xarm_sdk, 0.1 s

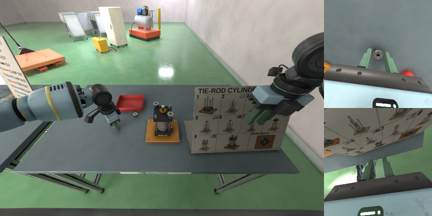R 417 -309 220, 0 1 -100, -7 -100 -1, 26. L 532 250 26, 0 1 -100, 77 63 0, 36. Base. Head 0 45. Camera 191 0 504, 71 0 -71, 0 -100 0
right.set_servo_cartesian([416.8, -309.4, 219.8, -179.5, -0.1, -3.7])
right.set_gripper_position(198)
left.set_servo_cartesian([532.2, 249.6, 26.1, 180.0, -0.4, 129.3])
left.set_gripper_position(277)
base.move(0.0, 0.0, 0.0)
head.move(0.3, 45.0)

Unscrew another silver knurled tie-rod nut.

right.set_servo_cartesian([416.7, -309.7, 219.7, -179.5, -0.2, -3.8])
left.set_servo_cartesian([532.4, 248.1, 44.6, 179.9, -0.4, 128.1])
base.move(0.1, -0.1, 0.0)
